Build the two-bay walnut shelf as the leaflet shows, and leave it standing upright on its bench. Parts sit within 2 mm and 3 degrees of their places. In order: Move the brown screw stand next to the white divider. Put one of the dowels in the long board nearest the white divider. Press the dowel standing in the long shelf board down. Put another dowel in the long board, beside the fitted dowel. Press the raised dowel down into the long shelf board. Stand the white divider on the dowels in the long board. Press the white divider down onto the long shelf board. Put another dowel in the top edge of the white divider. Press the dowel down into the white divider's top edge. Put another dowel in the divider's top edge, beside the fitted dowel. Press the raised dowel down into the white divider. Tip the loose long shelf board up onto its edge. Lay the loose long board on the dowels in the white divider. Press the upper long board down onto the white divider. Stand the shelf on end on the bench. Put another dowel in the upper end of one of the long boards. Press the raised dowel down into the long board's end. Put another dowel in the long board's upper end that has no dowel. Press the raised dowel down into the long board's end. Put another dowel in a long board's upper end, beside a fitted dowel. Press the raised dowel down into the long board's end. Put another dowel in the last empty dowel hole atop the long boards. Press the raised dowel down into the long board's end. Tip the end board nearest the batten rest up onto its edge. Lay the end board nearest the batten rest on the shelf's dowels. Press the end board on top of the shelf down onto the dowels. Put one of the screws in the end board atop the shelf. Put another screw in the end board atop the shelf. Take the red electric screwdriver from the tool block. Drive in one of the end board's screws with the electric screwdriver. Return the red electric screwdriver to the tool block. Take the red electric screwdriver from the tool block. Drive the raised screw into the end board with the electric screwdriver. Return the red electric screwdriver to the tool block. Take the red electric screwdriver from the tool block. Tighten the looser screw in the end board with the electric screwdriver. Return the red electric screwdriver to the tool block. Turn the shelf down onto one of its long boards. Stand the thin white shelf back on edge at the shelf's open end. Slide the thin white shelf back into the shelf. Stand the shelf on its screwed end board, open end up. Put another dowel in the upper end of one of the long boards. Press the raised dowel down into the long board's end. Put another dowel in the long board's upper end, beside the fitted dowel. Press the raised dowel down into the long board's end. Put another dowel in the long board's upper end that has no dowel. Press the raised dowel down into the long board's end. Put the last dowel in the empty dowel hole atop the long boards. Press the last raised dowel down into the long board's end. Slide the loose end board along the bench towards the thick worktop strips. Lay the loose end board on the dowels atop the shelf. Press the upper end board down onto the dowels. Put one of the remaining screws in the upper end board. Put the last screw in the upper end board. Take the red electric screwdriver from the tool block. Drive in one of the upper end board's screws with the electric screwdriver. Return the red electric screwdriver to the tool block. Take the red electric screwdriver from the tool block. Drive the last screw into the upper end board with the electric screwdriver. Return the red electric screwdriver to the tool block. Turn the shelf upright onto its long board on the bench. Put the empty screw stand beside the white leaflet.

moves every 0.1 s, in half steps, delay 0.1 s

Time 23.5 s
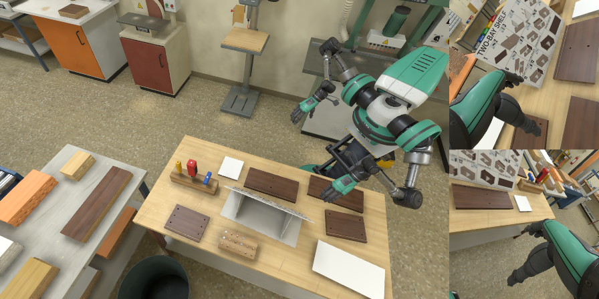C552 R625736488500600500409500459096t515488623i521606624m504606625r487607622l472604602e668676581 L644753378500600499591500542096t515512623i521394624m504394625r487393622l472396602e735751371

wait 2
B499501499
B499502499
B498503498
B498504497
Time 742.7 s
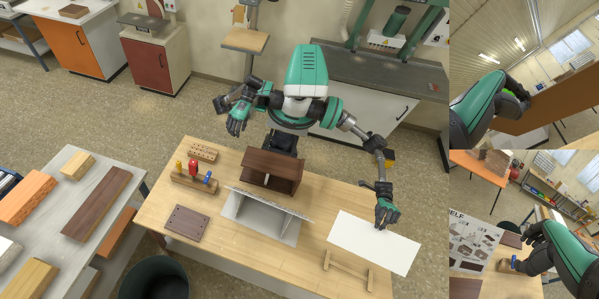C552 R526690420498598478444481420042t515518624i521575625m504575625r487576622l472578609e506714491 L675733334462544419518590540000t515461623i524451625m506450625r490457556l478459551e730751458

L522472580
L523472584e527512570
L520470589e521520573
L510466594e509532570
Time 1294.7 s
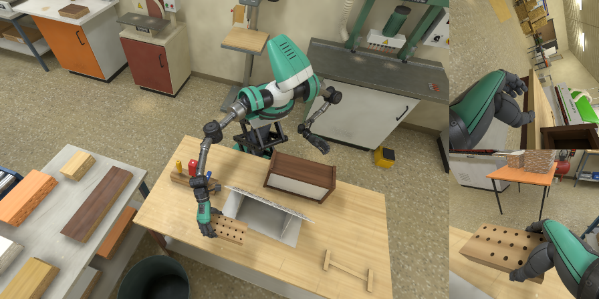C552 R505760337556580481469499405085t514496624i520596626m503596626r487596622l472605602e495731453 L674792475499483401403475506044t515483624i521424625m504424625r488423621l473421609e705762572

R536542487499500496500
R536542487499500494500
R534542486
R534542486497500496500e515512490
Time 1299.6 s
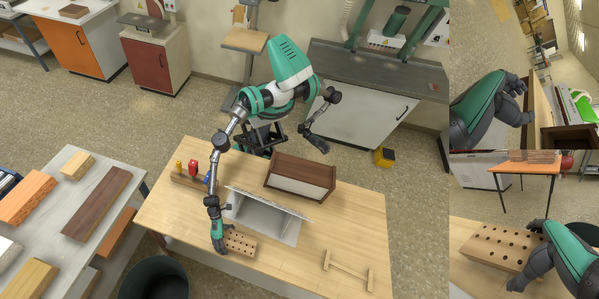C552 R518793331560577478468498405096t515481619i521612620m504613622r487614617l472611598e506744447 L675791475499483402403475506044t515483624i521424625m504424625r488423621l473421609e705762572

R500458500
R500446500
R500444502
R496444503
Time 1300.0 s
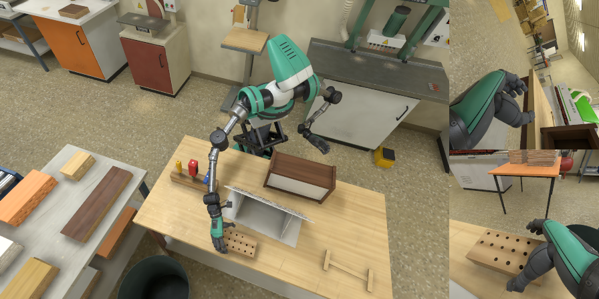C552 R518783331560577478468498405096t515481619i521612620m504613622r487614617l472611598e502740449 L675791475499483402403475506044t515483624i521424625m504424625r488423621l473421609e705762572

R487442504
R472436510502498502500
R457430519503498504500
R450426524503500506500
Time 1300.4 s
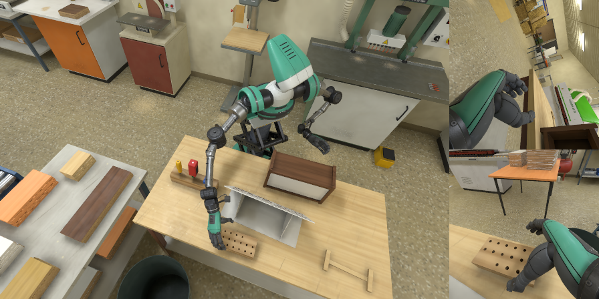C552 R513770333559578480468499405096t515481619i521612620m504613622r487614617l472611598e498735451 L675792475499483402403475506044t515483624i521424625m504424625r488423621l473421609e705762572

R448428523501500506500e474464515
R450428524501500504500e480470513
R452424526503500504500e484472512
R460418529
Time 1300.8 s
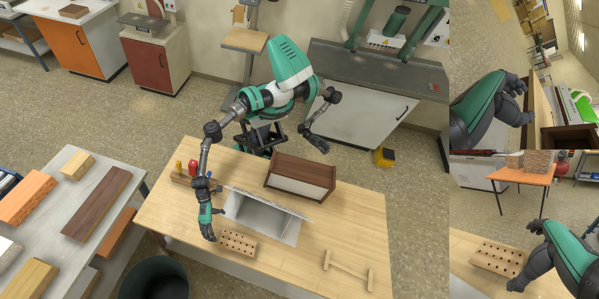C552 R502755338555581481468499405096t515481619i521612620m504613622r487614617l472611598e494729454 L675791475499483402403475506044t515483624i521424625m504424625r488423621l473421609e705762572

R466414532
R471410535
R475410535500498500500
R481410540
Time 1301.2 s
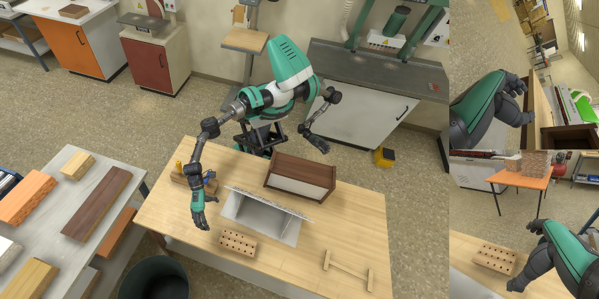C552 R495736345555581481468499405096t515481619i521612620m504613622r487614617l472611598e490724457 L675791475499483402403475506044t515483624i521424625m504424625r488423621l473421609e705762572

R490414545500496500500
R505420553500490500500
R520428561500486500500
R533438567500484500500
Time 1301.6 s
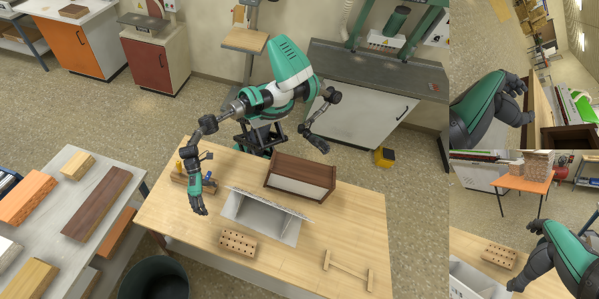C552 R496719357556581484474499404096t515481619i521612620m504613622r487614617l472611598e487721461 L675791475499483402403475506044t515483624i521424625m504424625r488423621l473421609e705762572

R539446568502482500500
R537454559502482500500
R528464544500486500500
R515482524
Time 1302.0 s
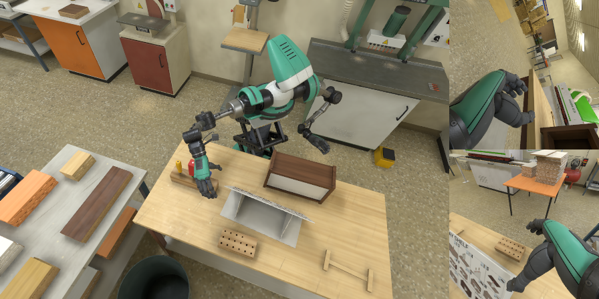C552 R503709369557582490484499401096t515481619i521612620m504613622r487614617l472611598e484721466 L675791475499483402403475506044t515483624i521424625m504424625r488423621l473421609e705762572

hold
R502500500
hold
hold
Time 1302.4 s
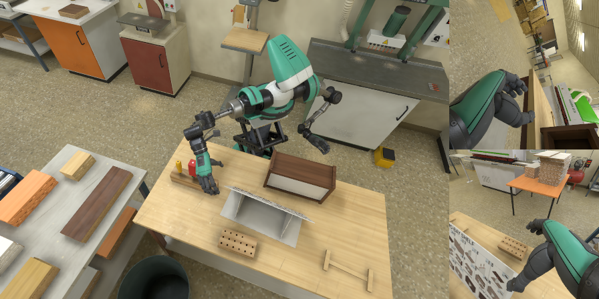C552 R504708370557582491485499401096t515481619i521612620m504613622r487614617l472611598e483721466 L674791475499483402403475506044t515483624i521424625m504424625r488423621l473421609e705762572

hold
hold
hold
hold
